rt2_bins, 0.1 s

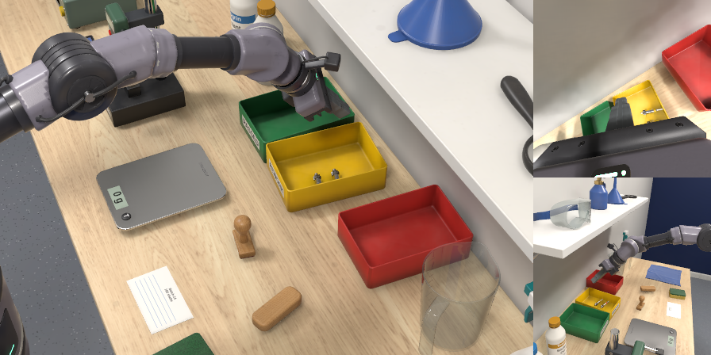R 514 646 166, 36 51 -78, 50 -81 -30, 0. Camera 866 -547 1231, -28 65 -71, 93 36 -3

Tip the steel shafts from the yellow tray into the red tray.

0 128 128 128 128 128 128 255
